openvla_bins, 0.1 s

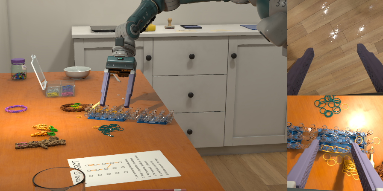R -81 20 1345, -14 92 -37, -97 -6 22, 59. L 491 105 1017, -6 97 24, 25 -22 94, 80. Camera 396, 0 -97 -25

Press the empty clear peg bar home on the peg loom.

128 128 128 128 128 128 188 128 128 128 128 128 128 255
